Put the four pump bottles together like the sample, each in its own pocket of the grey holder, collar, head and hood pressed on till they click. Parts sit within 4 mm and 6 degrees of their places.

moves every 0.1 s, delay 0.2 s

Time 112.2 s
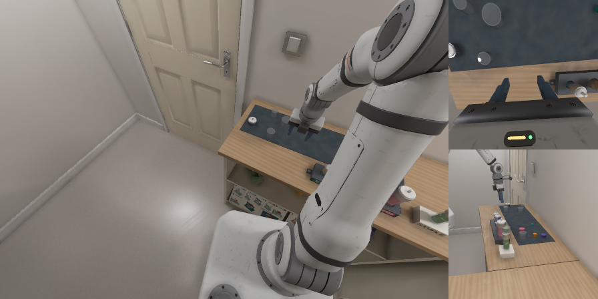C556 R574650367507599510589498455059e554525299

R463504541497494502500
R464504541497493502500
R464505541498493502500
R464506540498494502500
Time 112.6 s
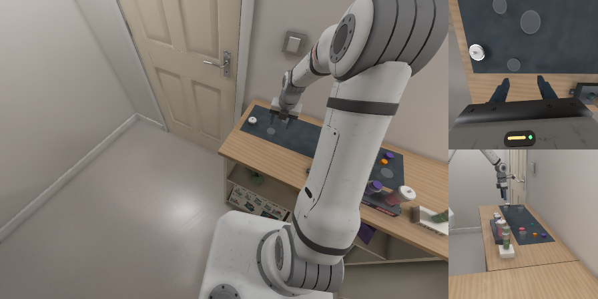C556 R558652385504600506593499463059e549532312

R465508539497494501500
R469511535498494501500
R475514528499495501500
R484516517499497501500
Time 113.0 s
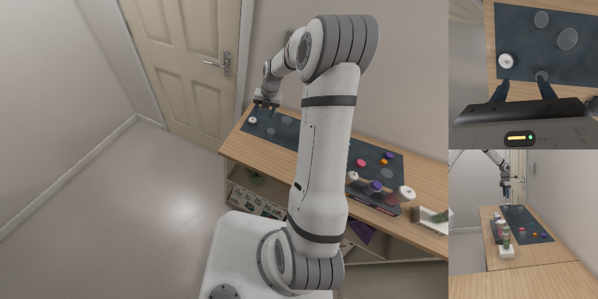C556 R543655402501600502596499472059e542543325

R492516509
R497512504
R499507501
R500504499
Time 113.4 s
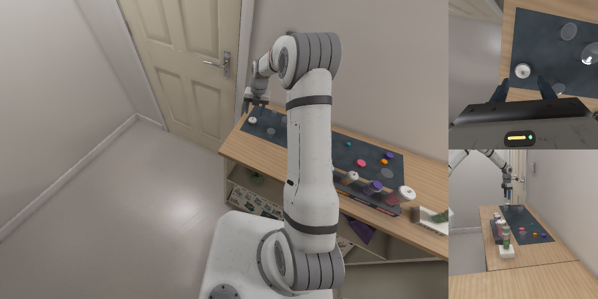C556 R535661410501600499597499477059e539552333

hold
hold
hold
hold
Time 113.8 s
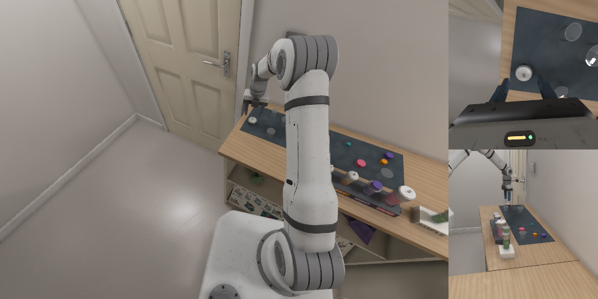C556 R535663410500600500597500477059e539553334

hold
R501512500
R501524500
R501530500
R500526500
R500518499
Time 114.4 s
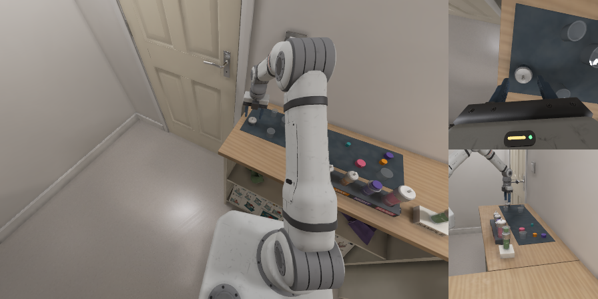C556 R535668411500600500597500477059e539555336

R500511500500499501474
R500505500
R500503500500500500500
hold
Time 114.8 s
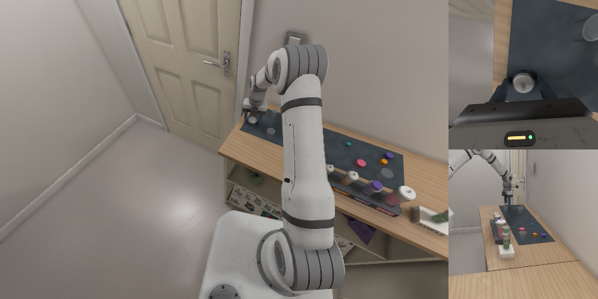C556 R535676410500600500597500478059e539560339

hold
hold
hold
hold
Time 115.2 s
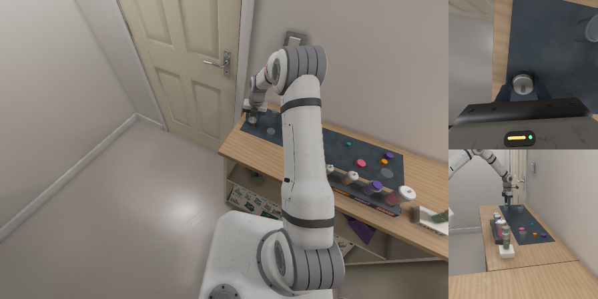C556 R535677410500600500597500478044e539560339

hold
R502492498
R505484495500501500500
R512479488500503500500
R521478481500505500500
R530480473500507500500
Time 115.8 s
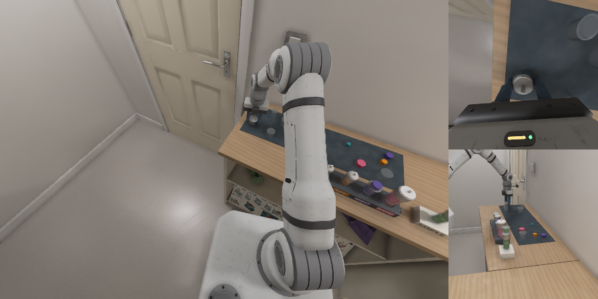C556 R537673409500600500597500477044e539558337

R535483466500508500500
R538486463500508500500
R539488463499508500500
R539489464499508500500
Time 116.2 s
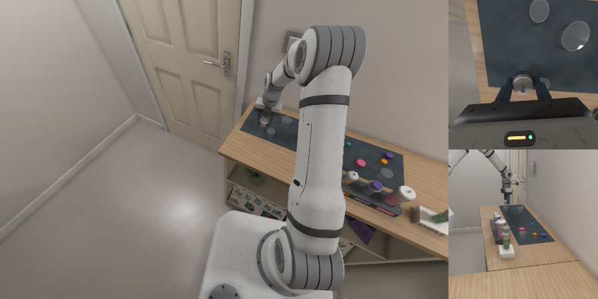C556 R550666397500600500594501467044e545547329

R539489464500509499500
R539489463500509499500
R539489463499509500500
R539490464499508500500
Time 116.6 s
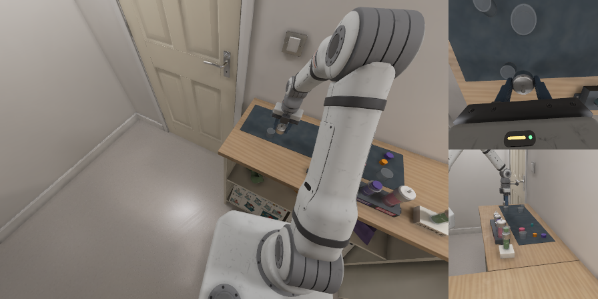C556 R566661382500600501589501455044e553538318

R539490464500508500500
R538489463500509499500
R538489463499509499500
R539489463499508500500
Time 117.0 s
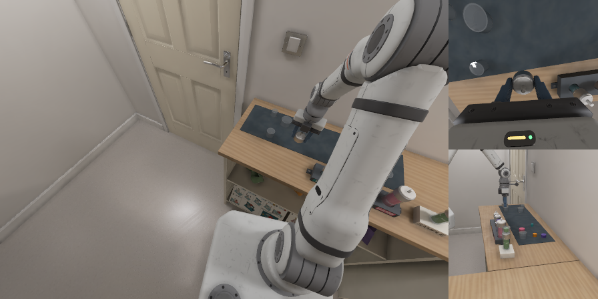C556 R582657366499600501583501445044e560531308

R539490463499508500500
R539489463500509499500
R539489464500509499500
R539489464500508500500
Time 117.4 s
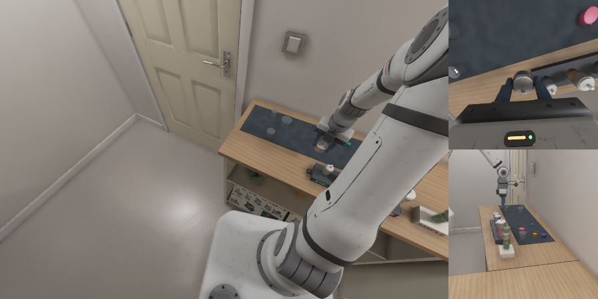C556 R598652351499600500576501435044e566527297

R539490463499508500500
R539490463499509500500
R539489464499509499500
R539491464500509499500
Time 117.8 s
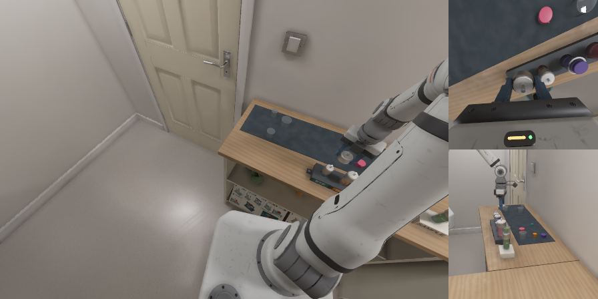C556 R615648335499600500567501426044e571524287

R538493464500508500500
R534498468499507500500
R529504474499506499500
R519510483499504499500
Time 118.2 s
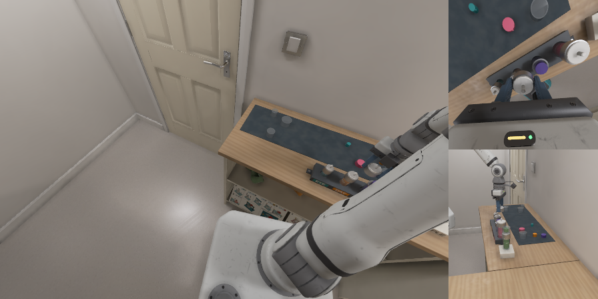C556 R631644320499600501557501418044e575523280

R511512490500503500500
R504511496
R501508499
R500504500
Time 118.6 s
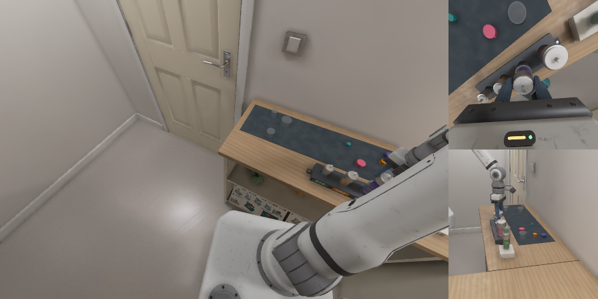C556 R638649313499600500552500415044e581525279

hold
hold
hold
R500506501498500503500
R500511501496500507500
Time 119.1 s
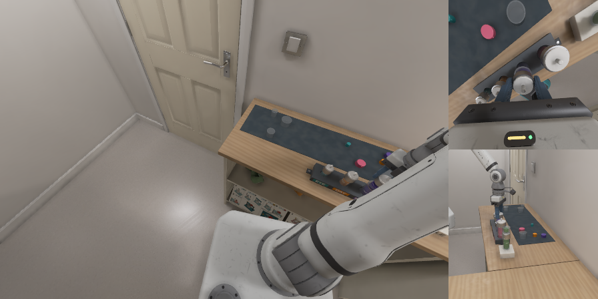C556 R638650313500600500552500415044e583526279

R501512502495500508500
R501509501495500507500
R500507500
R500505500
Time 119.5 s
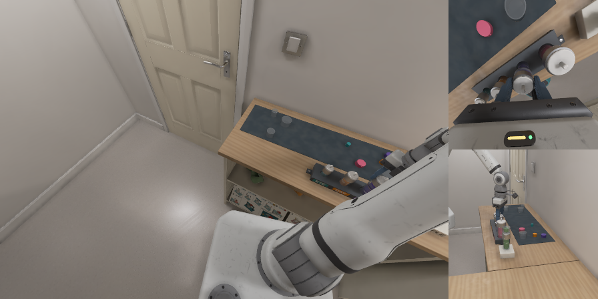C556 R638654313492600495552500415044e587529282

R498503499
R497501498
R498502499
R499503499501500499500
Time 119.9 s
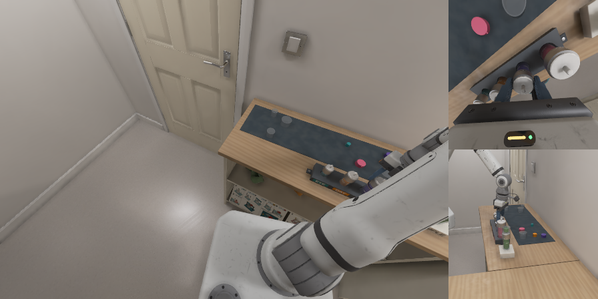C556 R638656314489599493552500415044e590531284

R500503500503500496500
R500501500504500493500
R500500500504500493500
R501500500504500494500
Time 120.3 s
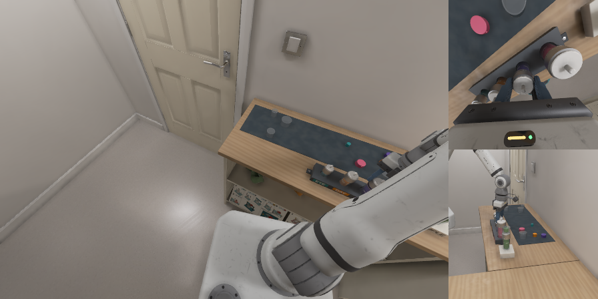C556 R638657313491599495552500415044e589531283

R501500500
hold
hold
hold
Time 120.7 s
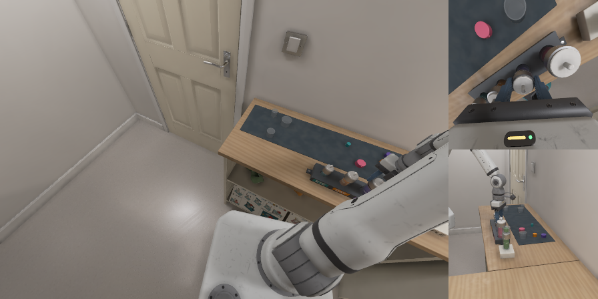C556 R638657313499600500552500415044e587529282

R500504500
R500509500500500499500
R500510500
R499512500
R500512500
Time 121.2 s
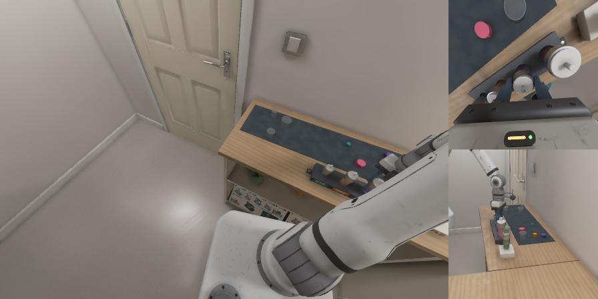C556 R638658314500600500552500415044e587529282

hold
hold
R500507500
R500502500
R500498500
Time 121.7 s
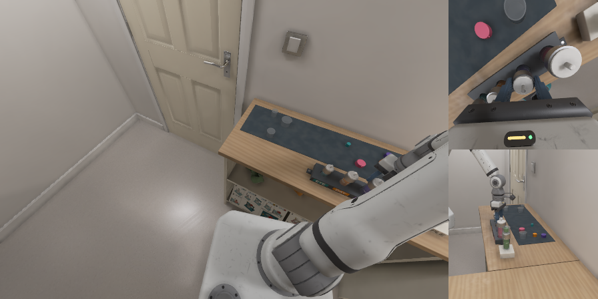C556 R639658314501600500552500415044e588529283

R500494500
hold
hold
R500499500
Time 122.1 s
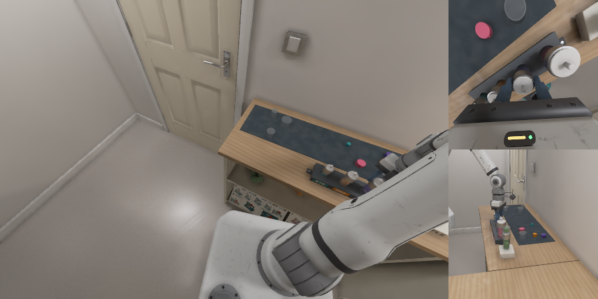C556 R638656313500600500552500415044e586528282

hold
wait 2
R500503500
R499506500500500500513
R500505500
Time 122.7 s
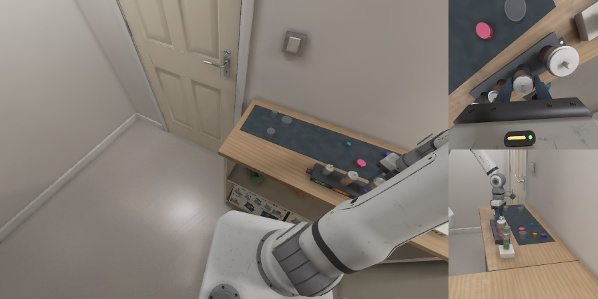C556 R638656313500600500552500415044e586528281

hold
hold
hold
hold
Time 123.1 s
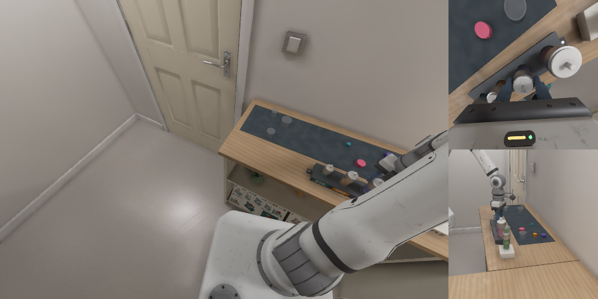C556 R638658313500600500552500415044e587529282

hold
hold
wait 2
R499492500
R500482500
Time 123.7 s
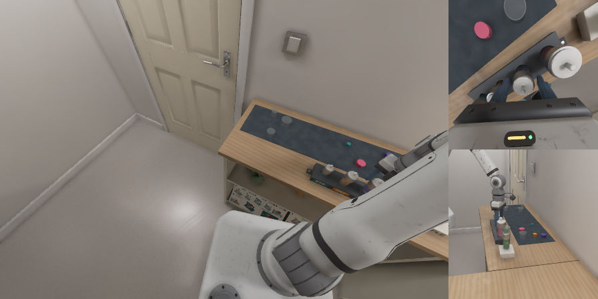C556 R638658313500600500552500415057e587529282

R500471501
R502467504500498500493
R507477520500494501500
R513493537500490501500
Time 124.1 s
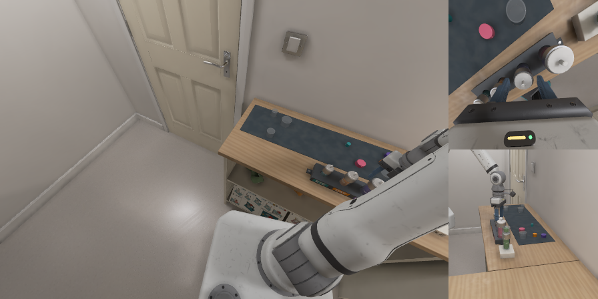C556 R638651314500600500552500415057e583526280

R516511546500488500500
R516523545500487500500
R515529542500487500500
R515532540500488500500
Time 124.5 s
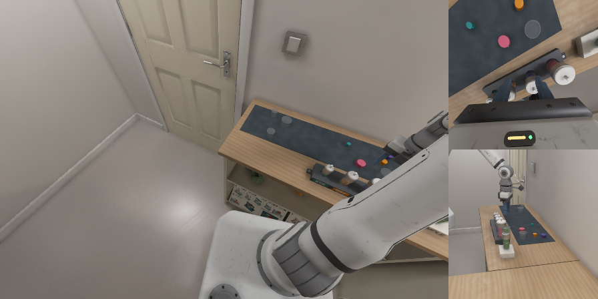C556 R642647326500600500562500422050e585529285

R512532534501490500500
R509529526501493499500
R506524516501496499500
R503519508
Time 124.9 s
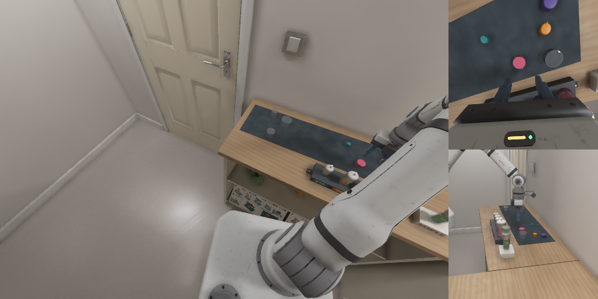C556 R648660343499600499575500434050e595541298

R501513503500499500500
R500508501
R500504500
hold
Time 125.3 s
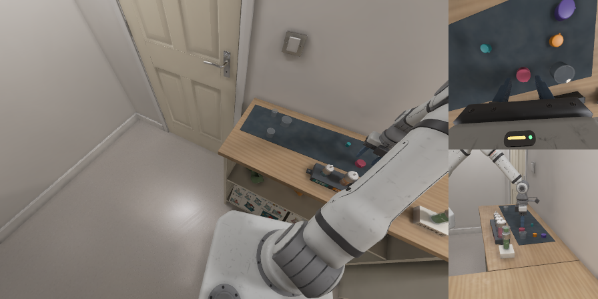C556 R650668348500600500578500437050e599547303

hold
hold
R500507500
R500514500
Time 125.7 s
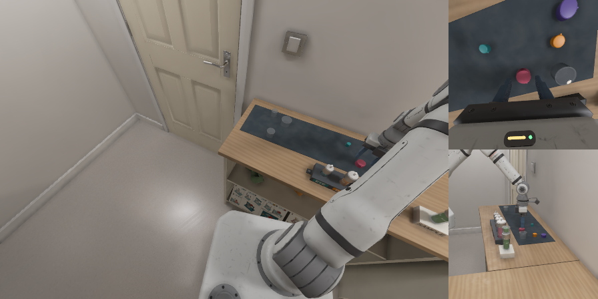C556 R650669348500600500578500437050e599547304

R500517500
R500514500
R499511499
R500508500501500500473
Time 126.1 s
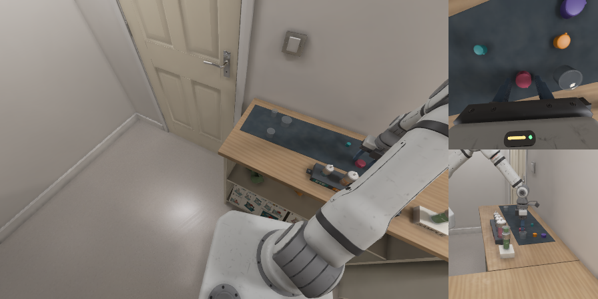C556 R650675348500600500578500437050e601550305

R500505500
hold
hold
hold
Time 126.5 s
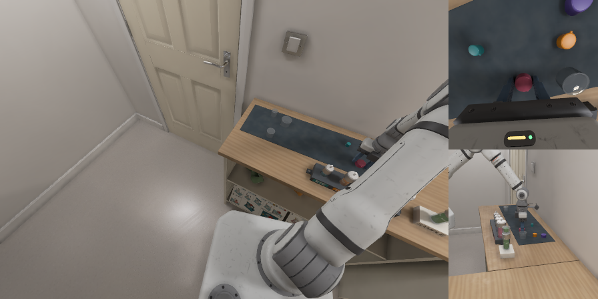C556 R650678348500600500578500437036e602552306

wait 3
R500492499
R500484498
R501474494500502500500
R502468489500504500500
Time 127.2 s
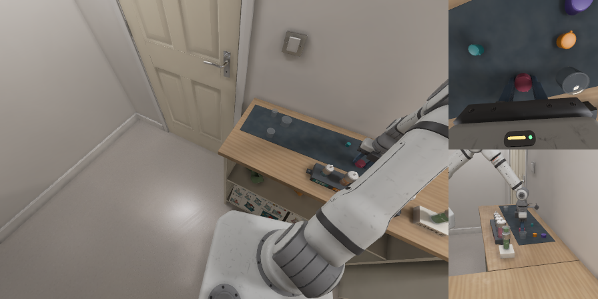C556 R650677347500600500578500437034e601551305

R503462481500506500500
R503461473500508500500
R504462466499510500500
R505465463499512500500
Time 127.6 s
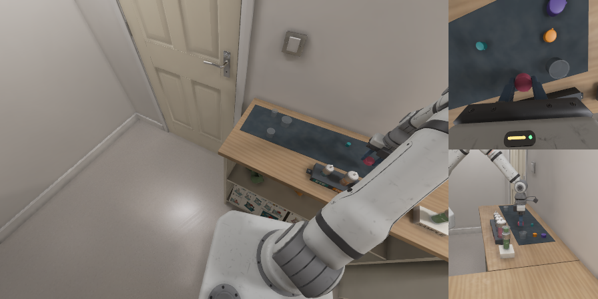C556 R651664343500600501574500433034e597543299

R505468461500513501500
R505470460500513501500
R505471459499513500500
R505473459499513500500
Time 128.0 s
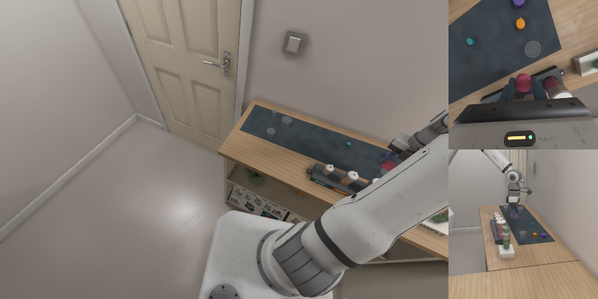C556 R653649328500600501562500422034e592533287

R505479462500512500500
R504487467500510500500
R503498477499507500500
R502506486499504500500
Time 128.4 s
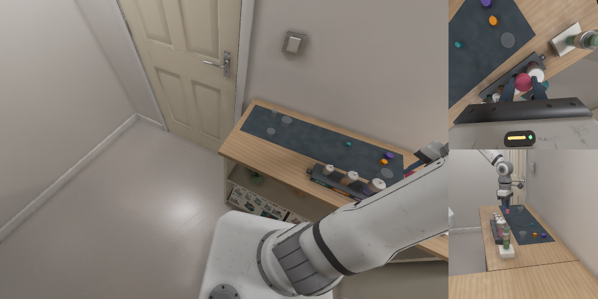C556 R655638311500600501547501412034e587527277

R501510494
R501508498
hold
hold
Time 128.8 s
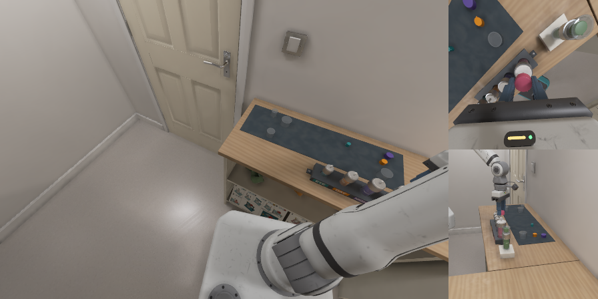C556 R656639304500600500540500408034e587527274

hold
R499506500
R499512501500501500500
R500512501
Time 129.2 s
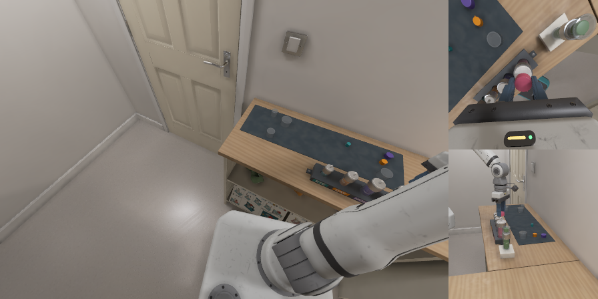C556 R656640304500600500540500409034e587527274

R500509500
R500506499
R500504500
R500503500
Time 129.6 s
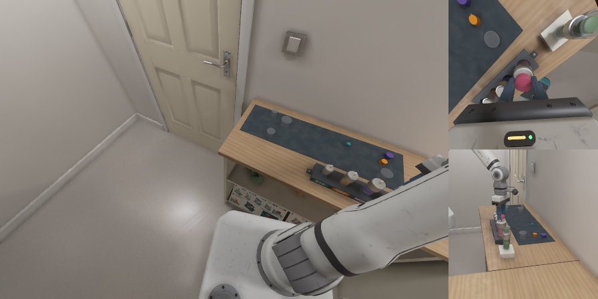C556 R656645304500600500540500408034e589528275

hold
hold
R500507500
R499512500
R499513500
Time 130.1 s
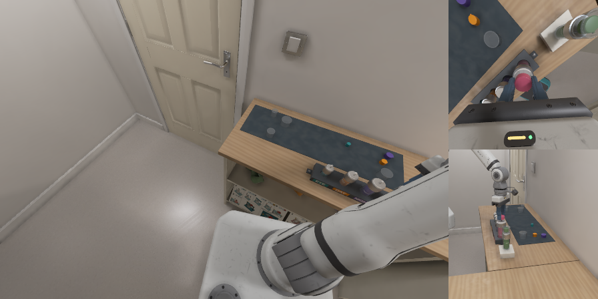C556 R656645304500600500540500408034e590528276

R499513500
hold
hold
R500505500
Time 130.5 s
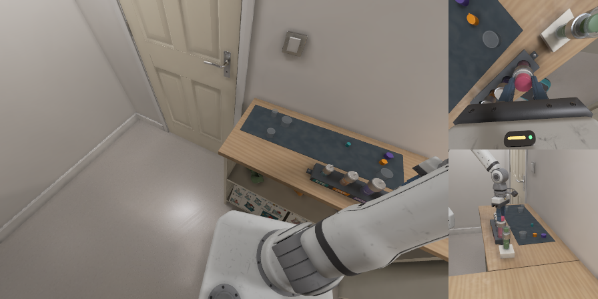C556 R656647304501600500540500408034e591529276

R500501500
R500497500
R499494500
R499494500
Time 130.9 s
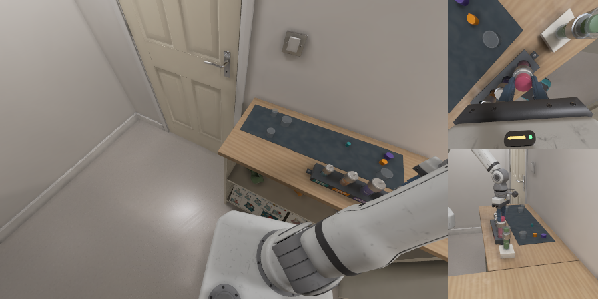C556 R656647304500600500540500408034e591529276

hold
hold
hold
R500502500
R500505500500500500514
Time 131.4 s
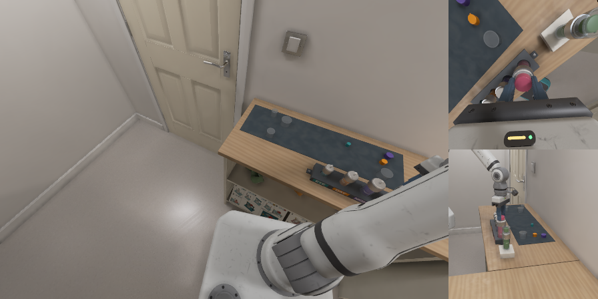C556 R655646304500600500540500408034e590529276

R500505500
hold
hold
hold
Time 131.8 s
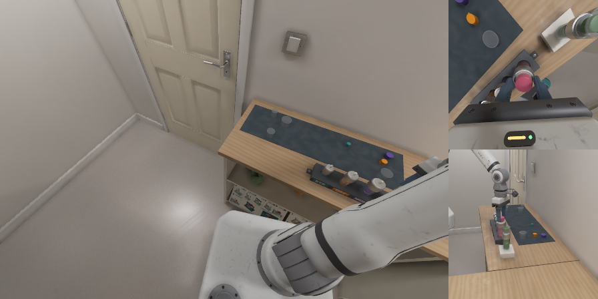C556 R655647304500600500540500408048e591529276

hold
R500492499
R501484501500499500490
R504478508500497500500
R508480518500495500500
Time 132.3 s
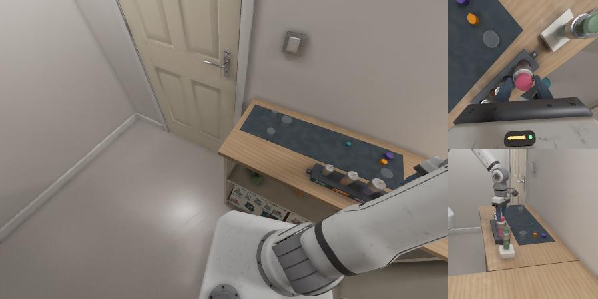C556 R655645304500600500540500408048e590529276

R514493531500492500500
R519508540500489500500
R521519544500488500500
R520524543501489500500
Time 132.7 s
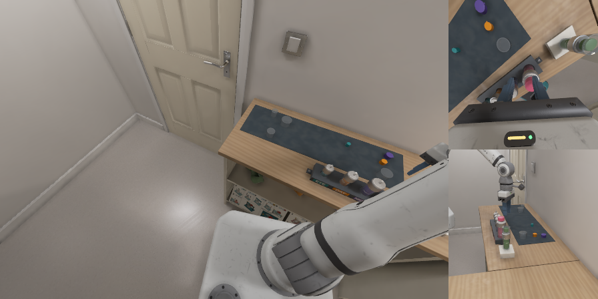C556 R660640314500600500548500412038e590529278

R519525542501489500500
R519526541500489500500
R518527540500489500500
R517529538501489499500
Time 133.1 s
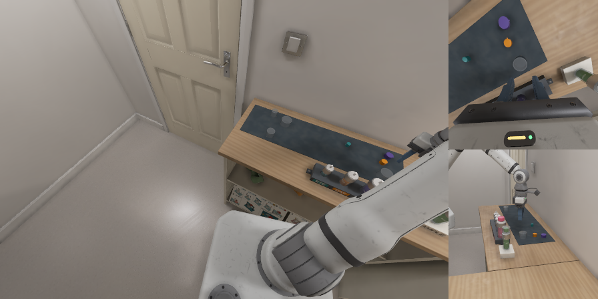C556 R668650331500600500562500422038e600540289

R515528532501491499500
R512526524501494499500
R507522515501496500500
R503518507
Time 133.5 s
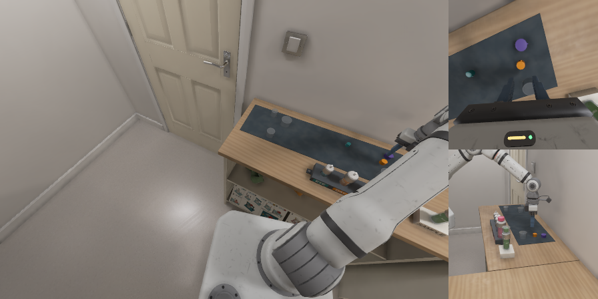C556 R675661346500600500572500431038e609554300

R501512503500499500500
R501508501
hold
R500501499
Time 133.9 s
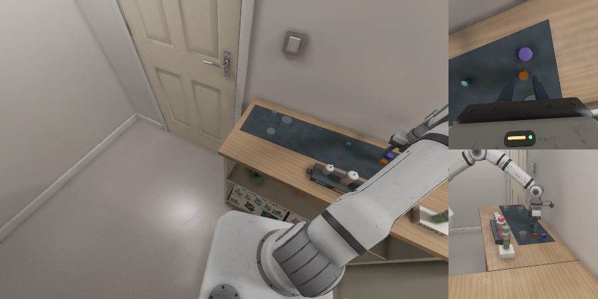C556 R676668349499600500575500433038e612561304

hold
hold
R500507500
R500514500
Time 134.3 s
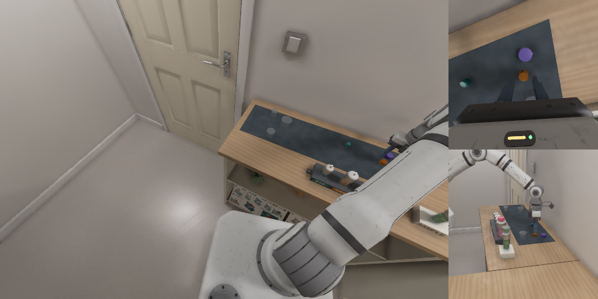C556 R677669349500600500575500433038e612562304

R500517500
R500514500500500499500
R500510500
R500508500500500500474
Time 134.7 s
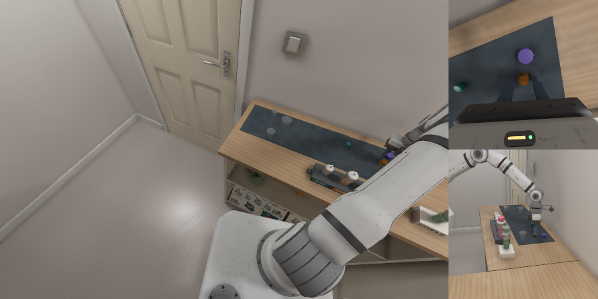C556 R677674349500600500574500433038e613564305

R500505500
R500503500
hold
hold
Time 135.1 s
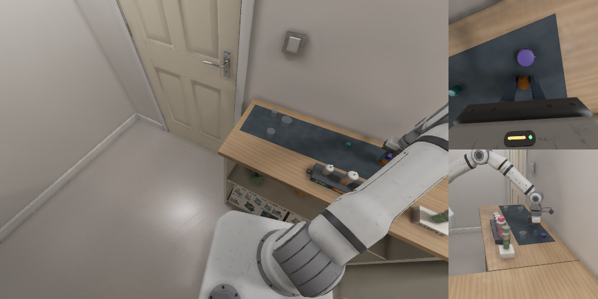C556 R677678349500600500575500433025e614566305

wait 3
R499493499
R496485498
R489477495500501500500
R480474491
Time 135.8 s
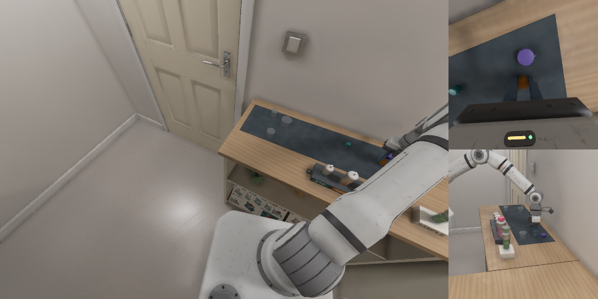C556 R676676349500600500575500433022e614565305

R472471487500502500500
R465471484500502500500
R461473482500502500500
R460475481500503501500
